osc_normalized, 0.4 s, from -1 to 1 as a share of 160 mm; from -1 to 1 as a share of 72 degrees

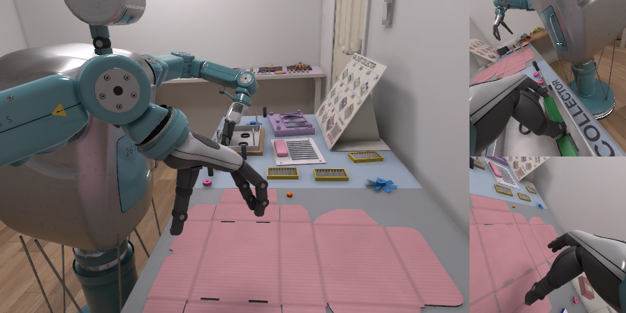R 429 -338 167, 0 0 -100, 87 50 0, 96, tips 15 -12 123, 21 106 124, 4 106 125. L 331 350 28, -34 -3 -94, -1 100 -3, 42, tips 18 -6 124, 16 -82 125, 6 -45 63. Base. Camera 513 -720 418, -13 91 -39, 99 11 -6

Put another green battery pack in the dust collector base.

[0.000, 0.000, 0.000, 0.000, 0.000, 0.000, -1.00, 0.000, 0.000, 0.000, 0.000, 0.000, 0.000, 0.000, 0.000, 0.000, -0.002, -0.008, 0.004, 0.000, 0.000, 0.000, -0.02, 0.008, 0.065, 0.000, 0.000, -0.070, -0.001, 0.000, 0.000, 0.000, 0.000, 0.000, 0.000]
